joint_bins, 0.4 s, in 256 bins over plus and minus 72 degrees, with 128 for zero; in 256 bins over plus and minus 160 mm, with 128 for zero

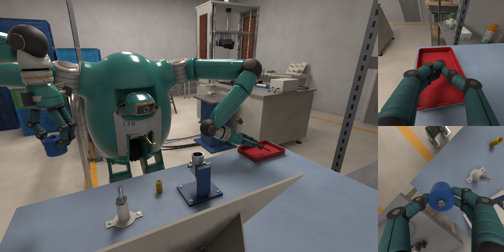R joints 84 88 -52 127 -73 96 -168, 354 -273 222, -1 0 -100, 65 76 0, 39, tips 0 -29 145, 12 27 146, -12 28 147. L joints 93 63 -121 125 -129 113 82, 356 440 56, 18 89 -41, 98 -20 0, 0, tips 0 9 145, 12 -5 146, -12 -9 147. Torso joints 466. Base. Camera 940 -181 424, -84 43 -33, 46 89 -1

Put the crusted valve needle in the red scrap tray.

128 128 128 128 128 128 128 49 128 128 128 128 128 128 128 128 128 126 126 128 125 128 127 129 0 128 128 128 128 128 128 128 128 128 128 128 128 128
